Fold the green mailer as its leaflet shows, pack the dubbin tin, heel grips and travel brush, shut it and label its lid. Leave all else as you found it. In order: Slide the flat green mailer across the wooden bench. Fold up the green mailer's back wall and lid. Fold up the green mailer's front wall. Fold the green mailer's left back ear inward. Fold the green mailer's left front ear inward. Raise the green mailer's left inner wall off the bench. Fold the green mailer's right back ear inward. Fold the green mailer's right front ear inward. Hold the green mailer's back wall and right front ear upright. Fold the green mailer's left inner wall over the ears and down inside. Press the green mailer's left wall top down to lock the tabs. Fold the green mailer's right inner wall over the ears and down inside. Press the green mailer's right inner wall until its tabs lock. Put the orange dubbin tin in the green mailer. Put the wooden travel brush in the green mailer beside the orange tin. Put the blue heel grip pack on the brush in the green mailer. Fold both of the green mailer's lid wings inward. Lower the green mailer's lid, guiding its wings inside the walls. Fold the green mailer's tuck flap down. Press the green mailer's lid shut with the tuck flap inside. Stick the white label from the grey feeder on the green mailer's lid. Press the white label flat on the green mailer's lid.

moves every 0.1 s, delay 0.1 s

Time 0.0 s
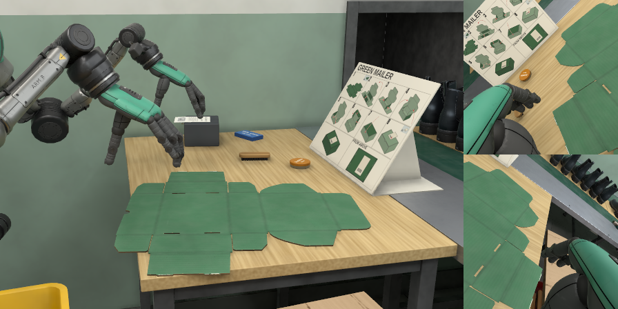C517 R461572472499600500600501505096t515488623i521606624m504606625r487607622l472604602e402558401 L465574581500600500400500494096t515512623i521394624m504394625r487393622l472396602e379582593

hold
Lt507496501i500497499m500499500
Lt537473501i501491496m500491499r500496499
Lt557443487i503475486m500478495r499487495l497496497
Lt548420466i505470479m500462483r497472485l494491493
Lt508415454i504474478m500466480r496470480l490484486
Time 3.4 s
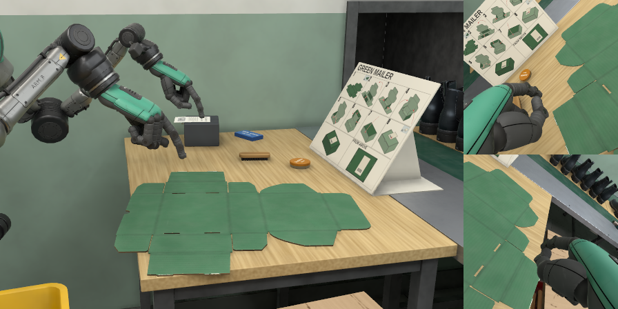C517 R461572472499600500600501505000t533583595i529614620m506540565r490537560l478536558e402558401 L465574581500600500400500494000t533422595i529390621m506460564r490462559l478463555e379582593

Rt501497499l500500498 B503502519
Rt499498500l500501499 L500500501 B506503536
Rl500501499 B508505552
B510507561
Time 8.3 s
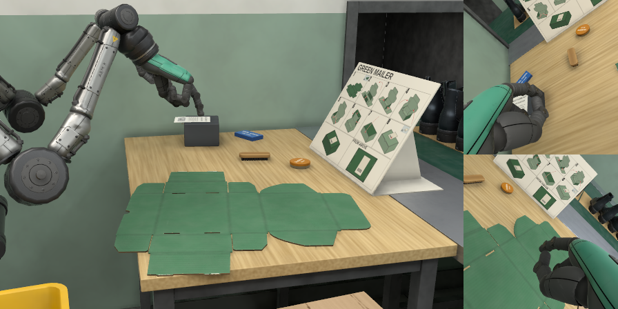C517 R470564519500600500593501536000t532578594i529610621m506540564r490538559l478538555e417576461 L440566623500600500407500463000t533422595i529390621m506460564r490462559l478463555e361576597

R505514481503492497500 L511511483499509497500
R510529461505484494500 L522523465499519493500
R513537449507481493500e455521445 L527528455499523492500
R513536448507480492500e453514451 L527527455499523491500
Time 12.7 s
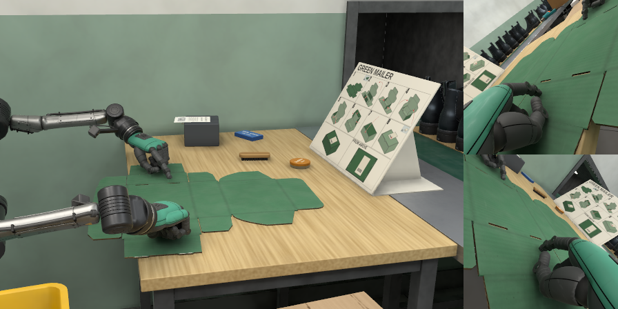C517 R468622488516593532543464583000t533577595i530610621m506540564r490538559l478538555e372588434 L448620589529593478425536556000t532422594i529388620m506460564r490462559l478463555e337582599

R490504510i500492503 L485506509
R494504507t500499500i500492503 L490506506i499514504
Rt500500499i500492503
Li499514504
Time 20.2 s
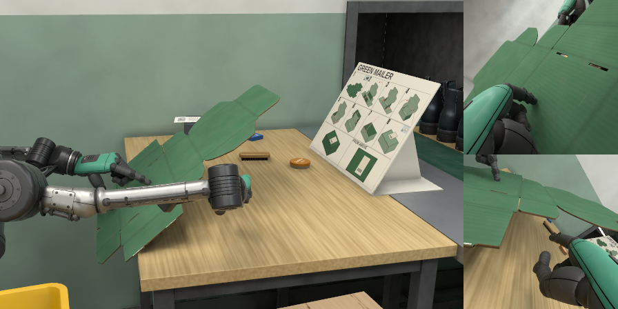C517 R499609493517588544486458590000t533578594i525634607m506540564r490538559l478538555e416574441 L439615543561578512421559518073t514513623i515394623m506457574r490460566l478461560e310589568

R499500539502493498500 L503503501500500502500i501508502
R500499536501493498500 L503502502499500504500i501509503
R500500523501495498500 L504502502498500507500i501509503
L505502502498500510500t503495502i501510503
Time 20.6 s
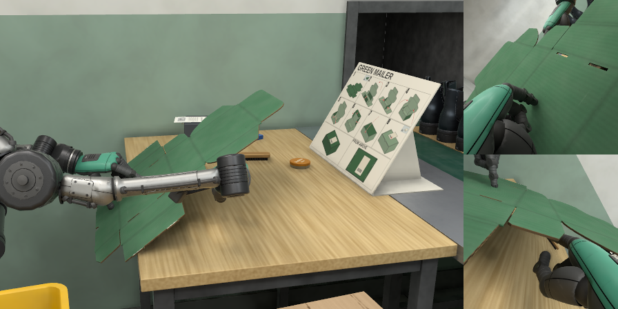C517 R498608509516587547476457587000t533578594i525634607m506540564r490538559l478538555e420573449 L439615543558580511419556518071t515513622i516396624m506457574r490460566l478461560e311589569

L505501501497500514500t502495502i500510502
L505502501497500516500t502494502i500510502
Ri500501499 L504503502497500517500
R501498500i500502497 L504504503497500518500i501509502
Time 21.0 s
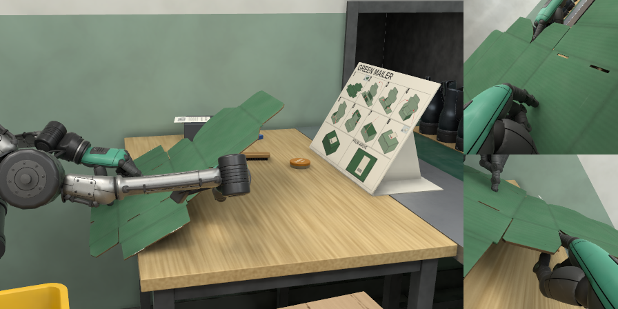C517 R498609509516586548475457587000t533578594i525633609m506540564r490538559l478538555e420573450 L440614543543590507411542516068t516510624i515399625m506457574r490460566l478461560e319590577

Ri500504495 L504505502496500519500t500499500i501510502
Ri499507493 L504506502497499520500t499503499
Ri499509492 L503508502498500519500t499504499e530500502
Ri497505496 L502508501498500517500
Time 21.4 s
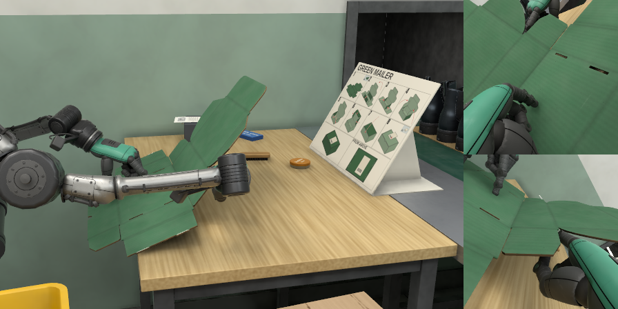C517 R498609509516587547475457587000t533578594i525634606m506540564r490538559l478538555e420573450 L441612543523597502404523514067t516510624i514399624m506457574r490460566l478461560e330590579

Ri498500501 L501508501498500515500t499502500
R498499500498500500500i500495505 L501506502499500512500
R492497497489497499500i502493507 L500506502500500508500i501507502
R487494495481494496500i504492506 L499507501
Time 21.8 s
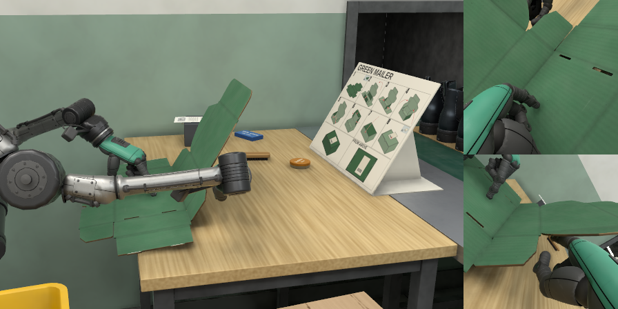C517 R498609509516588546475459588000t533578594i523634608m506540564r490538559l478538555e420573450 L441613543509600499401509514068t515513623i516402626m506457574r490460566l478461560e338590579

R486494497481487487500i505495504
R488496500485481481500i506506495
R493499502492485486500i503506495
Ri500506495 Lt501498501
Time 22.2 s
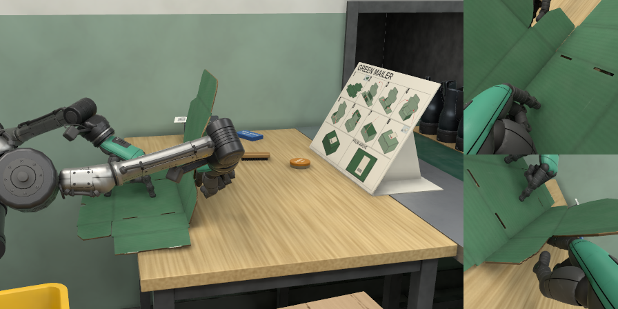C517 R494606507526592528452487587000t533578594i528630611m506540564r490538559l478538555e420572446 L441614543507600499401508514069t514514622i517403626m506457574r490460566l478461560e339590579

R499501501i497506494 Lt501497501i499504500
Ri494506494 Li499503500
Ri494506493 Lt501497501
Ri497506494
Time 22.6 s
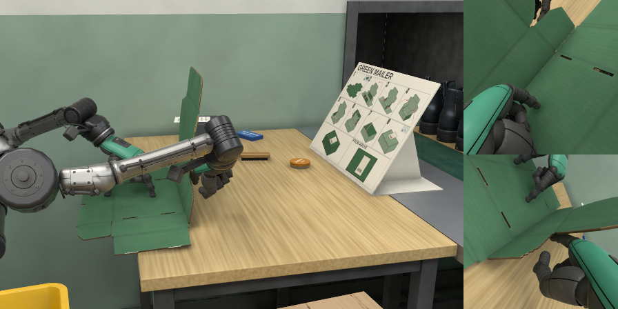C517 R493607507527592528450489586000t533578594i522635606m506540564r490538559l478538555e420572445 L441614543507600499401507514069t514514622i516403626m506457574r490460566l478461560e339590579

Ri502504497 Lt501497501
R500500500500500500500i507498503 Lt502496501i499504501
R500500500i511493507
Ri512489509
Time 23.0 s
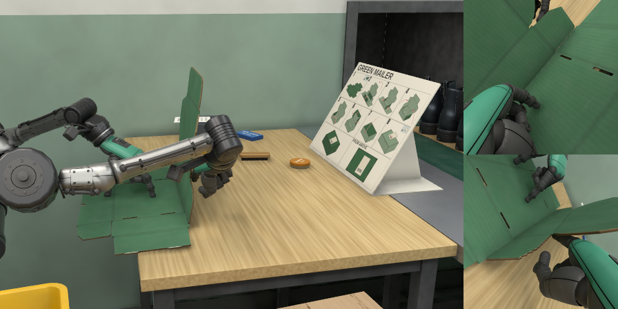C517 R493606508527592528450489586000t533578594i524636605m506540564r490538559l478538555e420572445 L441614543507600499401507514069t515513622i516402626m506457574r490460566l478461560e339590579

Ri510490507
Ri504495503
Ri496504497 Lt502495501
R492498499497499499500i488508493 Li498504500
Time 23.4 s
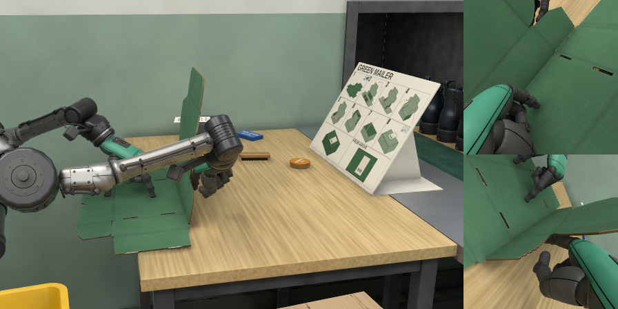C517 R493606508527592527450489586000t533578594i532625613m506540564r490538559l478538555e420572445 L441614543507600499401507515069t515513622i516403626m506457574r490460566l478461560e339590579

R480494497494499497500i488509492
R473491497488501496500i488510490 Lt502496501
R474491497483503497500i495512488
R477491498478507499500i504508493 Lt501498500i499505501
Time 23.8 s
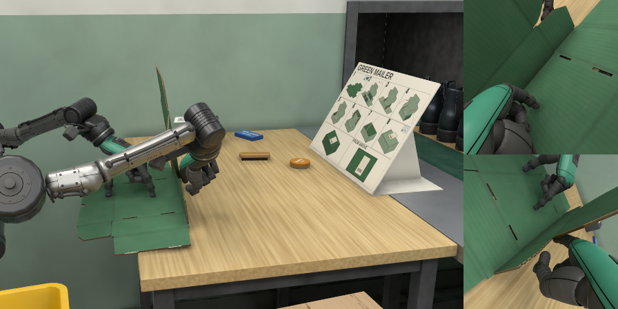C517 R485604506531594515451502587000t533578594i515637604m506540564r490538559l478538555e416574441 L441614543507600499401507515066t515510623i515402625m506457574r490460566l478461560e339590579

R478493498475511501500i514502499
R479494499475513502500i513497504 Li499506501
R481496500477513502500 Lt501497501
R488498500483509502500
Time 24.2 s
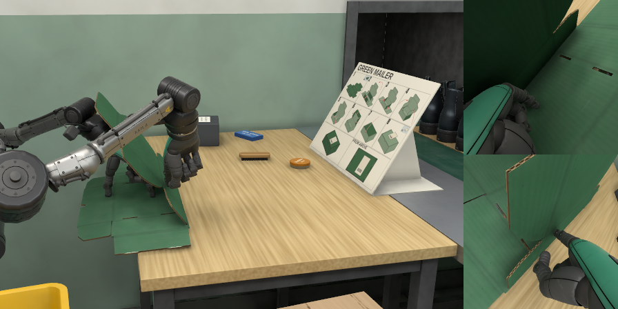C517 R476600504529593478465532588000t533578594i523641600m506540564r490538559l478538555e417572439 L441614543506600499401506515066t516510623i515403625m506457574r490460566l478461560e339590579

R494501500 Li500506501
hold
Li501505501
Lt501498500
hold
Lt501497500
Lt500498500r499501499
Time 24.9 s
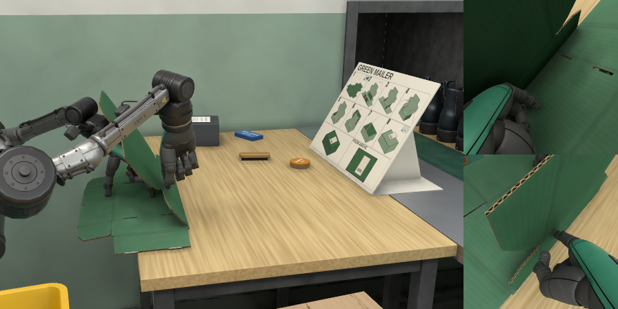C517 R474599503526591468470539587000t533578594i521640601m506540564r490538559l478538555e419571442 L441614543505600500401505514065t516510623i515404626m506457574r490460566l478461560e340590579

Li501505501
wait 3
Lr501500500
hold
R503506497501496499500 Lr501499501
R512510492511489498500 Li502505501r500499501
R520514489521484498500e487506485
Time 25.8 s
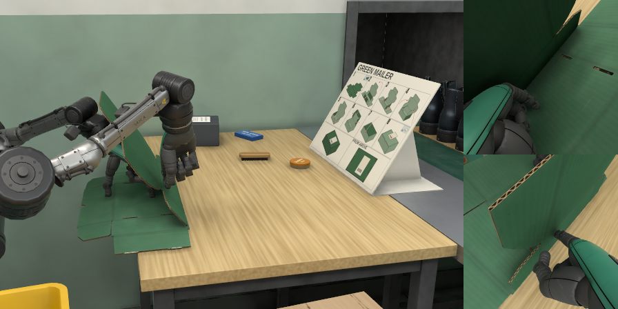C517 R475600503528592472468536588000t533578594i521641600m506540564r490538559l478538555e419571441 L441614544505600500401505514065t516510622i515404626m506457574r491460566l478461560e340590579

R526514494527484498500
R528513501528487499500i505498502 Lt499497500
R528513506525491501500i506498501
R525512506520495502500i507498501 Lt498497500
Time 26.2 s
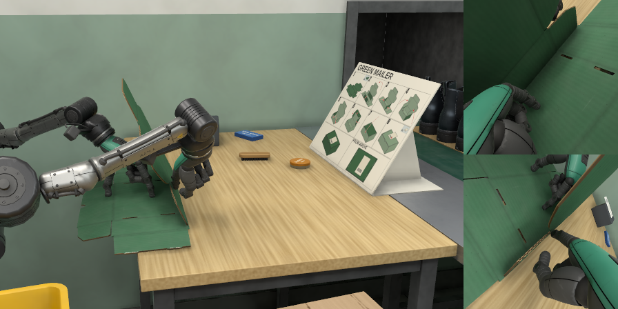C517 R485606503530594514452503587000t533578594i527638603m506540564r490538559l478538555e415574438 L441614544506600500401506514065t516511622i516404626m506457574r490460567l478461560e339590579

R520509504512501502500i507499501
R514506501505504502500i507499501 Li500505502
R510504501502504502500i506498501
R508505501i506498501 Li500504501
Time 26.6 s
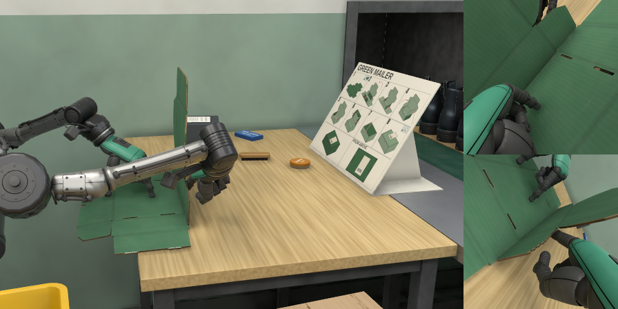C517 R492609505527592527453488587000t533578594i535636604m506540564r490538559l478538555e418573443 L441614544506600499401506514065t516511622i516404627m506457574r490460567l478461560e339590579

R507504501i507498500 Li500503500
R506505496501503502500i506498501 Li500500499
R506508485504509510500i506497501 Li501497499
R506509472505513514500i506497501 Li501494498
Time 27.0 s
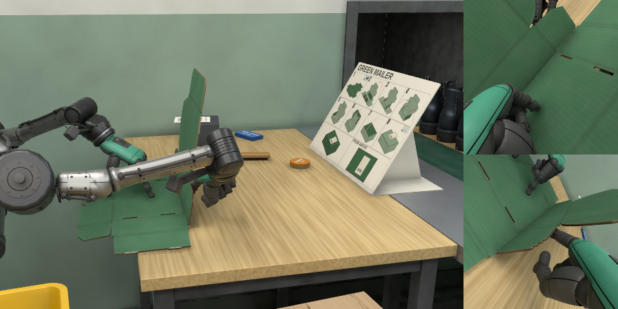C517 R495611504525593528457484589000t533578594i543634605m506540564r490538559l478538555e419572444 L441614544506600499401506514064t516511622i515406627m506457574r490460567l478461560e339590579

R506506460505513510500i506498500 Li501493498
R505503451504512505500i505498500 Li501491497
R505501446504511502500i504498500 Li500490497
R501498449503510501500i504498500 Li500488496
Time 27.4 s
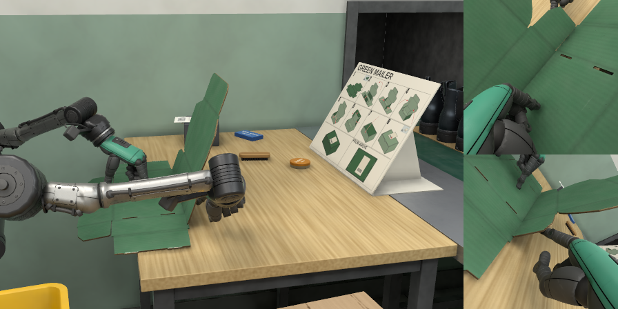C517 R496613486518593531477473594000t533578594i550630606m506540564r490538559l478538555e417573439 L441614544506600499401506514065t516510622i516403626m506457574r490460567l478461560e339590579

R491493459503509504500 Lt499498501i500488496
R478486472503509507500 Li500490496
R465479485504509510500 Li500492497
R457474494504509513500
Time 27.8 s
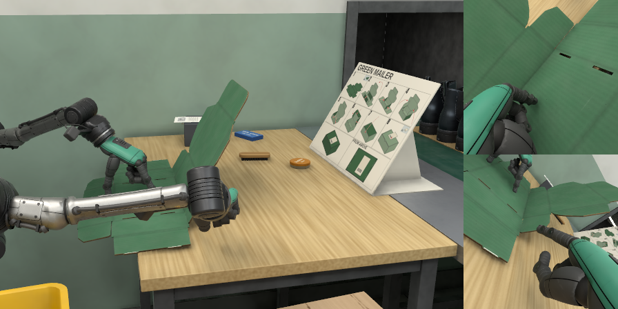C517 R490608471516593533493468594000t533578594i553629606m506540564r490538559l478538555e408574428 L441614543506600499401506514070t516510622i515394623m506457574r490460567l478461560e339590579

R454473498504509514500 Lt500498500
R461477499504508512500 Li501499499
R478488499
R494496500501501503500 Li500501500
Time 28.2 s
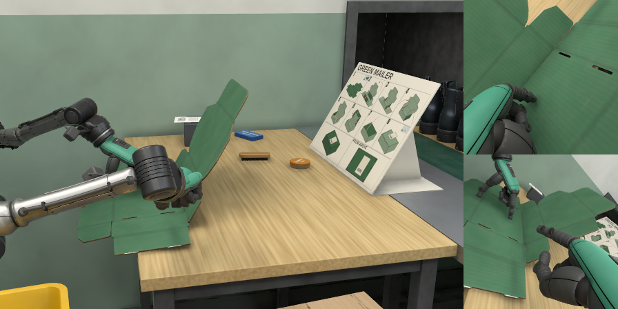C517 R472598469505593537511463592000t533578594i553629606m506540564r490538559l478538555e391578420 L441614544506600499401506514071t516509622i516389621m506457574r490460567l478461560e339590579

Li500503501
R501501501 Li500504502
Li500505502
Li500507502
R501501501 Li500509503
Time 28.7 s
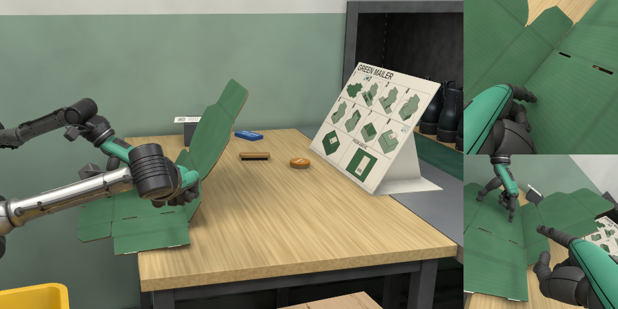C517 R472598470504593537511463592000t533578594i553629606m506540564r490538559l478538555e391578420 L441614544506600499401506514071t516510622i515391622m506457574r490460567l478461560e339590579

Li500510503
Li500511504
Li500512503
Lt499497500i500512503
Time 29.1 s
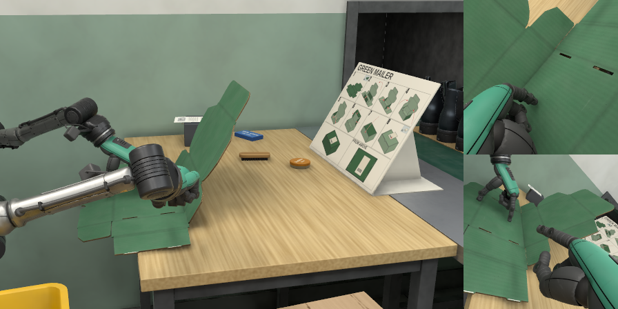C517 R472598470504593537511463592000t533578594i553629606m506540564r490538559l478538555e391578420 L441614544506600499401506514069t516510622i515395624m506457574r490460567l478461560e339590579

Li500512503
Ri481487513
Ri477483515 Lt499497501i501509502
hold
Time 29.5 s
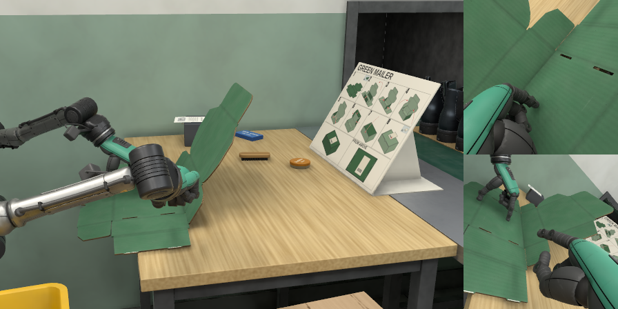C517 R472598470504593537511463592000t533578594i541622614m506540564r490538559l478538555e391578420 L441614544506600499401506514067t516511622i515401625m506457574r490460567l478461560e339590579

Ri492492504
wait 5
Li501506501
hold
hold
hold
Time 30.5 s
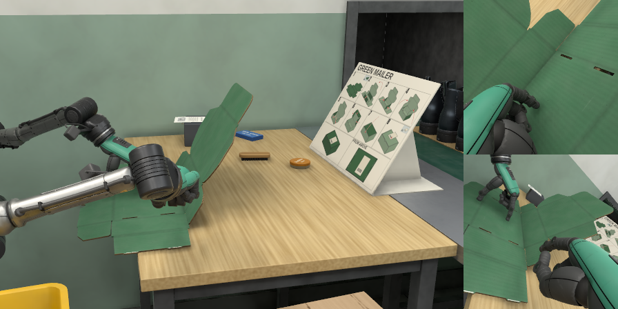C517 R472598470504593537511463592000t533578594i529610621m506540564r490538559l478538555e391578420 L441614544506600499401506514066t516511622i516402625m506457574r490460567l478461560e339590579

hold
hold
Li501507501
hold
hold
hold
Li500507502
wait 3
Li501505501
hold
hold
Li500504500
hold
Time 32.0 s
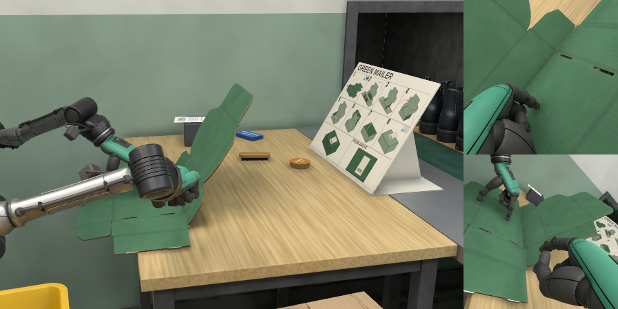C517 R472598470504593537511463592000t533578594i529610621m506540564r490538559l478538555e391578420 L441614544506600499401506514066t516511622i515403626m506457574r490460567l478461560e339590579

Li500504501
hold
Li501505501
Li501505501
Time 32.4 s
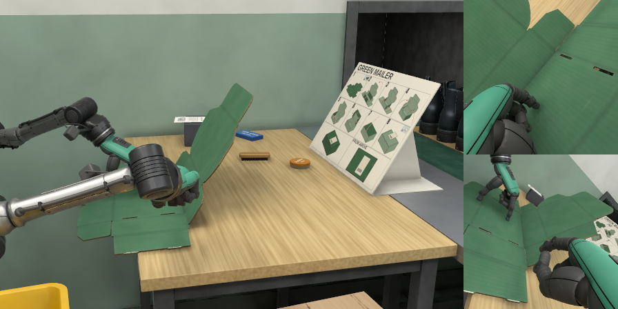C517 R472598470504593537511463592000t533578594i529610621m506540564r490538559l478538555e391578420 L441614544506600499401506514066t516511622i516402626m506457574r490460567l478461560e339590579

Lt500498500
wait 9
Li500506501
hold
L496499499499501499500t499486503i500508501
L490487496497504494500t499481503i500511500
R498502509500500499500 L483480492495508488500t500482502i500509499
R492506527498500497500 L476483488494511483500t500489500i500507499
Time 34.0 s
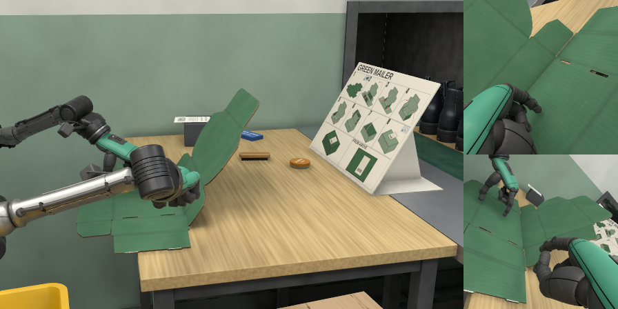C517 R473598470504593537511463592000t533578594i529610621m506540564r490538559l478538555e391578420 L439610542512599496402512517047t515496625i515412626m506457574r490460567l478461560e337590580

R487511542497500496500 L471491485492512480500t500493500i500503500
R486512548497499496500 L470495484491513479500t500499500i500504500
R487512548497499496500 L471495484491513479500t500498500
R488513547497500496500 L472495484491513479500t501487499i501515499m500500499r500500498l501500499
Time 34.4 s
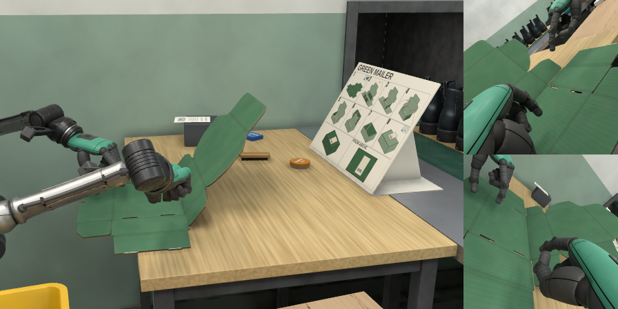C517 R468603487509594533508466594000t533578594i529610621m506540564r490538559l478538555e388581424 L428606535537591482414541531036t515489625i515418626m506457574r490460567l478461560e317586588

R488513547497500496500e494510518 L472498485492513479500t500501500i500501500m500499500r500500499l501500500
R487512547497499496500e496510520 L473504486492512481500t500502500i499497500m500500501
R488512544497499496500 L476517489493509485500m500500501r500500501
R490515537498500496500 L482538493496505491500
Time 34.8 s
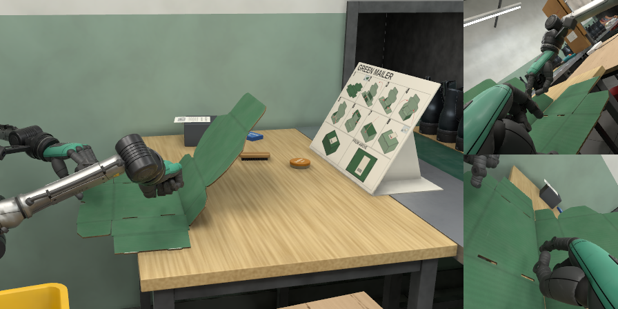C517 R462608507514595529505470595000t533578594i529610621m506540564r490538559l478538555e386585431 L417605528557574465436567539033t515486625i515421625m506456575r490460566l479461559e305577599

R494516525499500497500 L493542496
R497519512 L509525500500501499500
R499520503 L521507503500501500500
R500521500 L525500505
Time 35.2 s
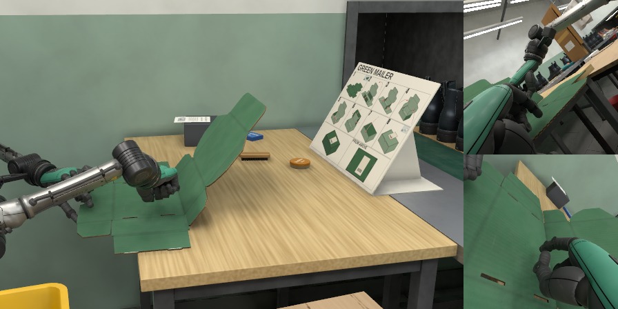C517 R460616516517595527504472596000t533578594i529610621m506540564r490538559l478538555e385587436 L417618528560570461441571539034t515487624i515420625m506456575r490460566l479461560e307577600

R500517500 L518496504
L505489502500498500500
L496482500500497500500
Ri501496502 L495478500500496500500
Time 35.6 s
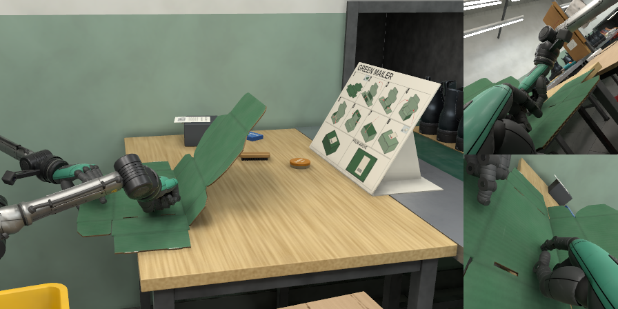C517 R460620516517594528504471596000t533578594i528613620m506540564r490538559l478538555e384588437 L422615529560570462441571538034t515487624i515420625m506456575r490460566l479461560e313578601

L498477500500496500500
Ri502495502 L502476500500496500500t500499500
L505477501500496500500
Ri502494502 L509478501500495501500t501497500
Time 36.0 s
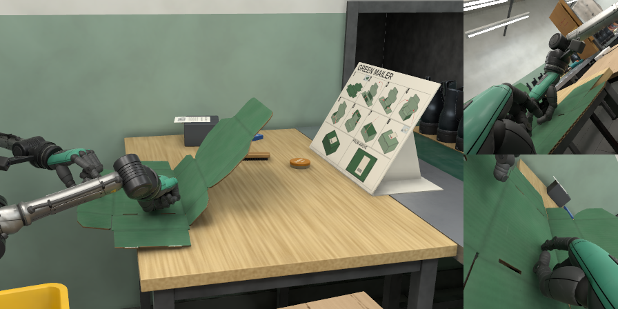C517 R460620516517594529504470595000t533578594i528613620m506540564r490538559l478538555e384588437 L422606529562571465439571535036t514489624i515420625m506456575r490460566l479461560e307579597

Ri502493503 L514479502501493502500t501496500
Ri502492503 L517481503501493502500t500494500
Ri502491503 L520484504501493502500t499491500
R499509500t501498503 L523488505501493502500t499490500
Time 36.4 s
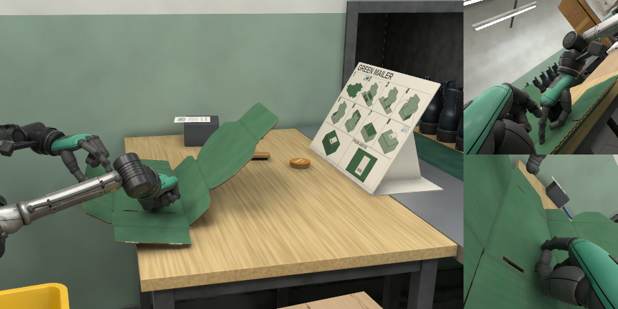C517 R460619516517594530505469595000t532579593i528613620m506540564r490538559l478538555e384588437 L427598530563573471434569530040t516493624i515420625m506456575r490460566l479461560e305582589

Ri502490503 L525491504501493502500t498489500
Ri503490503 L525494504502494502500t498487500
Ri503489504 L524498503502495503500t498486499
Rt500498502 L524502503502496505500t498486499
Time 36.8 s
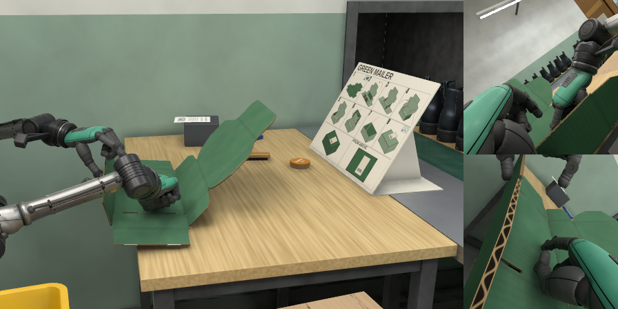C517 R461620516517594530505469595000t533578594i528612620m506540564r490538559l478538555e384588437 L436595532562576479428565525038t516491625i515420625m506456575r490460566l479461560e310587579

Ri503489504 L524504503502496506500t498486499
Ri503488504 L522506503502496505500t498486499
Rt500500499 L520508503502497505500
Rt500501499i503489503 L517510502502498505500
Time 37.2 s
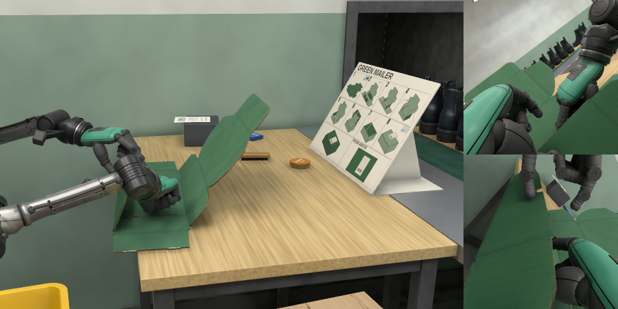C517 R461620516517594529505470595000t533577596i528611621m506540564r490538559l478538555e384588437 L444598534556581484422558522031t515484624i515420625m506456575r490460566l479461560e319590573

Rt500501499 L513509502502498504500t498493499e515502500
Rt500501499 Lt498496499e508500502
L499500500500500499500t498498500
L490494498499502495500t498499500
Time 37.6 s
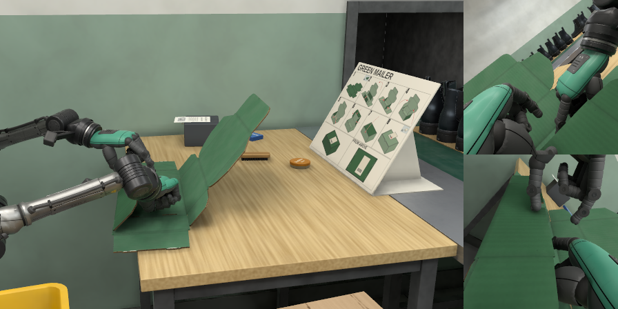C517 R461620516517594529505470595000t533578595i529610621m506540564r490538559l478538555e384588437 L448600534552584486419554521027t515480624i515420625m506456575r490460566l479461560e325591572

L482491497499504493500t498501500
L477491497498505492500t498502500
L473494497499505498500t498503500
L466497498504504510500t499504500
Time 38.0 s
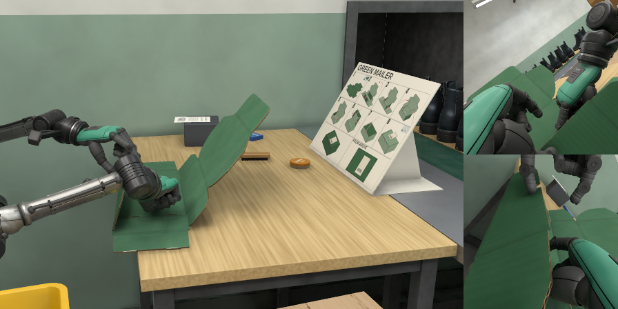C517 R461620516517594529505470595000t533578595i529610621m506540564r490538559l478538555e384588437 L440595533559579482425562523028t514482624i515420625m506456575r490460566l479461560e318590575

Ri502489503 L467496503507504521500t499504500
L477491515509505525500t501503500
L488489528509507522500
L496491539507508517500
